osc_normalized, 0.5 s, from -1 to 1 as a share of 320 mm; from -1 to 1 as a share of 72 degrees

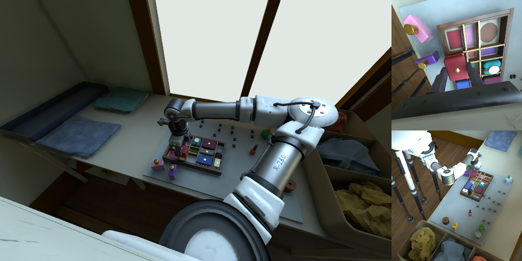R 568 177 114, -1 -1 -100, 100 2 -1, 45. Base. Camera 247 21 621, 65 18 -74, 26 -97 0

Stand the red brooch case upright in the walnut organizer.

[0.018, 0.140, -0.045, 0.002, -0.001, -0.031, 0.37, 0.000, 0.000, 0.000]
